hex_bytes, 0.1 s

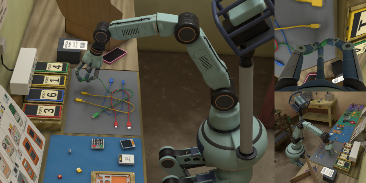R -120 1173 1601, -25 97 2, -73 -20 65, 16, tips 0 -10 146, 26 15 146, -6 5 147. Base. Camera 1227, 6 61 79, 100 -9 0

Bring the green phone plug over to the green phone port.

7A38E183F76F8E68EEFD9800800800800800800800800800800800800
